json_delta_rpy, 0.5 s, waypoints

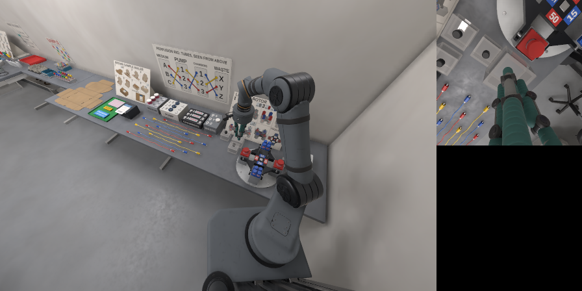R 559 21 1009, 1 0 -100, -59 -81 -1, 19. Base. Camera 15 165 1632, 61 -3 -79, -5 -100 0

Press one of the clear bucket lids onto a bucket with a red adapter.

{"arm": {"position": {"x": -46.7, "y": -44.1, "z": 12.8}, "rotation": {"roll": -0.2, "pitch": 0.7, "yaw": 0.0}, "grip": 0.10}}
